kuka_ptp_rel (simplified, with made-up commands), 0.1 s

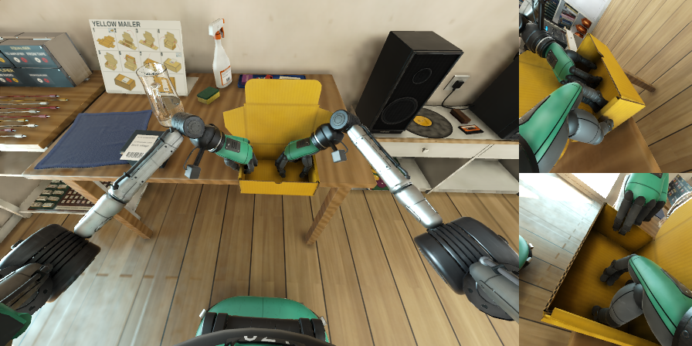R joints 48 22 -36 75 71 -81 -57, 531 -81 767, -7 1 -100, 10 100 0, 44, tips 15 17 124, 24 76 125, 7 76 124, -10 40 64, -21 39 58. L joints 40 30 -35 99 62 -75 -57, 514 83 802, 26 4 -97, -3 100 3, 3, tips 16 -41 122, 23 -60 123, 6 -60 123, -10 -43 56, -22 -42 51. Torso joints 219. Base. Head 3 43. Camera 145 5 1261, 61 4 -79, 5 -100 -1

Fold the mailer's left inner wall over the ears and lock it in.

R: GRIP(43.6)
L: PTP_REL {A1 -0.24, A2 0.01, A3 -0.05, A4 -0.26, A5 -0.05, A6 0.34, A7 -0.32}
L: GRIP(0.2)
L: SET_thumb({thumb_x -1.0, thumb_y 5.0, thumb_z 4.0})
L: SET_index({index_x 1.0, index_y -3.0, index_z 1.0})
L: SET_middle({middle_x 0.0, middle_y -3.0, middle_z 2.0})
